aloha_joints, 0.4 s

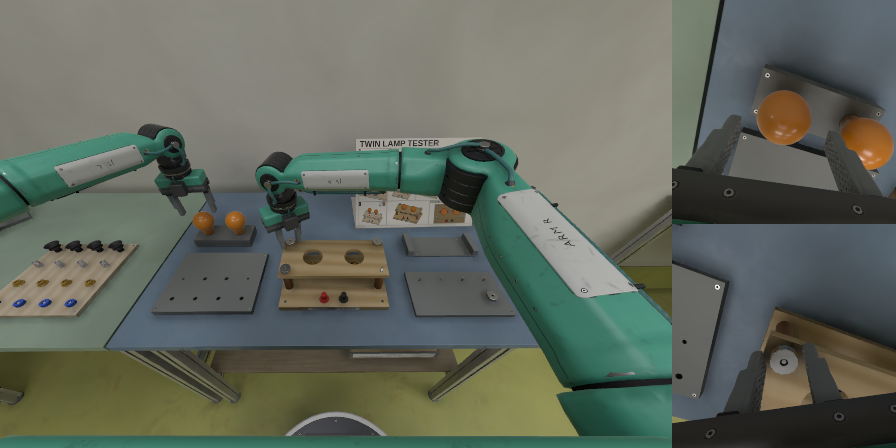R joints 97 0 -99 79 -81 82 -133, 565 129 103, 0 0 -100, 51 -86 0, 36. L joints 102 53 -105 79 -82 86 -145, 668 420 129, 0 0 -100, 17 -99 0, 79. Torso joints 556. Base. Head 0 42. Camera 140 3 553, 74 0 -67, 0 -100 0
[1.776, 0.925, -1.826, 1.387, -1.433, 1.505, -2.532, 0.72, 1.691, -0.002, -1.731, 1.385, -1.421, 1.432, -2.315, 0.32, 0.556, 0.000, 0.000, 0.000, 0.001, 0.735]

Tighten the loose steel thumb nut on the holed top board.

[1.776, 0.925, -1.826, 1.387, -1.433, 1.505, -2.532, 0.72, 1.672, 0.001, -1.708, 1.382, -1.438, 1.450, -2.756, 0.13, 0.556, 0.000, 0.000, 0.000, -0.002, 0.734]
